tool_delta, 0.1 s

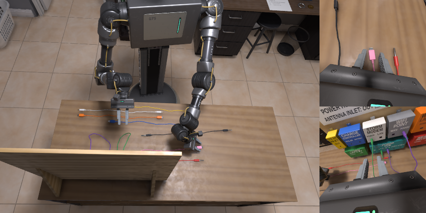R -117 1004 422, 3 57 -82, -100 0 -3, 25. L 317 1235 374, 66 73 -15, -22 0 -98, 37. Base. Camera 1261, 6 89 46, 100 -7 0

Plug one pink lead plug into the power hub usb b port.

R500500500 L494500506 B500500500
